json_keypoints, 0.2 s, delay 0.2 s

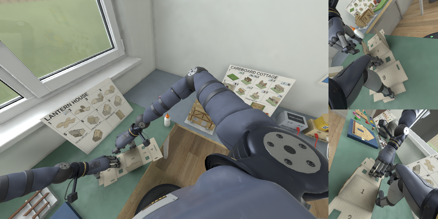R 425 28 78, 1 17 -98, 7 98 17, 29, tips 16 17 107, 16 78 107, 6 44 74, -10 40 66, -21 39 60. L 393 148 14, 1 -2 -100, -2 100 -2, 94, tips 15 9 124, 21 -101 125, 5 -100 124, -13 -102 122, -28 -101 104. Base. Camera 115 -40 691, 56 -34 -75, -52 -86 0
{"right": {"points": [423.8, 7.1, 196.5, 423.3, 3.7, 74.0, 426.6, 51.9, 82.5], "thumb": [16.4, 16.5, 106.7], "index": [16.3, 77.5, 107.2], "middle": [6.3, 43.6, 74.4], "ring": [-9.9, 40.2, 66.0], "little": [-21.1, 39.5, 59.5]}, "left": {"points": [392.5, 150.5, 134.1, 392.5, 205.0, 12.9, 394.4, 90.7, 15.4], "thumb": [14.9, 9.0, 124.0], "index": [21.0, -100.5, 125.2], "middle": [4.9, -100.0, 124.3], "ring": [-12.5, -101.9, 121.6], "little": [-28.2, -101.3, 104.0]}, "base": [0.0, 0.0, 0.000]}

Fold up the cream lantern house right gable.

{"right": {"points": [464.3, -8.7, 207.6, 464.5, -12.7, 85.1, 468.5, 35.7, 93.5], "thumb": [16.2, 16.5, 106.7], "index": [16.5, 77.5, 107.7], "middle": [6.4, 43.6, 74.6], "ring": [-9.4, 40.3, 65.7], "little": [-21.4, 39.5, 59.8]}, "left": {"points": [393.6, 150.7, 134.6, 392.8, 205.8, 14.1, 394.8, 93.3, 15.2], "thumb": [15.0, 6.3, 124.2], "index": [20.8, -101.3, 125.6], "middle": [4.3, -100.7, 125.5], "little": [-28.2, -101.9, 103.7]}}
